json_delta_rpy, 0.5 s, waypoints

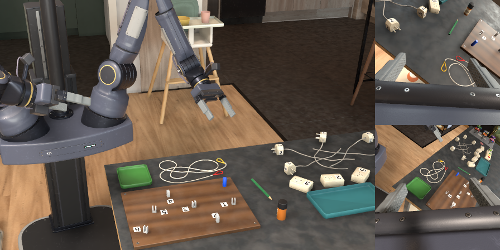R 465 -18 321, -22 87 -45, 81 42 41, 110. L 324 493 136, 80 20 -56, 39 -89 24, 110. Camera 1646 -183 849, -82 34 -45, 38 92 1

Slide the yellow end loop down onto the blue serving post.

{"right": {"position": {"x": -0.1, "y": -0.1, "z": 0.1}, "rotation": {"roll": 0.0, "pitch": -0.1, "yaw": 0.0}}, "left": {"position": {"x": 52.1, "y": -42.1, "z": -79.6}, "rotation": {"roll": 5.8, "pitch": 21.3, "yaw": -7.9}}}
